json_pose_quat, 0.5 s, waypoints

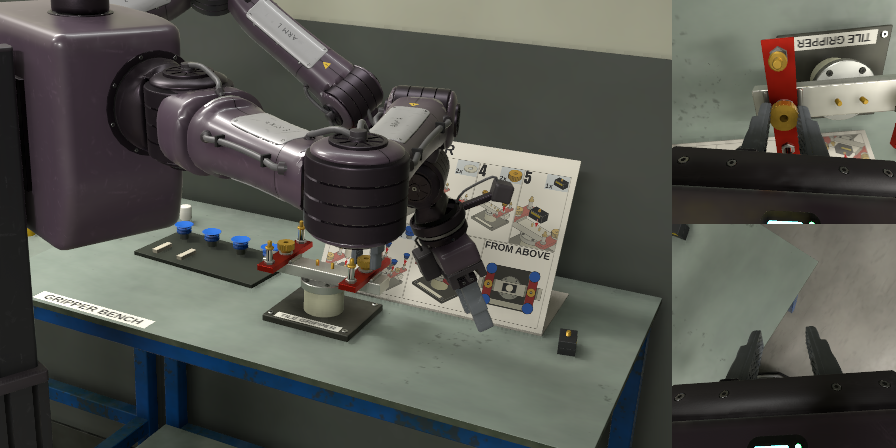R 389 -406 183, 37 -21 -91, -49 -87 0, 44. L 493 -76 121, 0 0 -100, -23 97 0, 26. Base. Camera -486 -1145 714, 61 71 -35, 77 -64 3
{"right": {"position": [0.389, -0.406, 0.183], "rotation": [0.056, 0.945, -0.245, 0.210], "gripper": 0.044}, "left": {"position": [0.493, -0.076, 0.121], "rotation": [0.002, -0.117, 0.993, 0.000], "gripper": 0.026}, "base": [0.000, 0.000, 0.000]}

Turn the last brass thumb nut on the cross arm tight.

{"right": {"position": [0.389, -0.405, 0.183]}, "left": {"rotation": [-0.001, -0.071, 0.997, 0.004], "gripper": 0.037}}
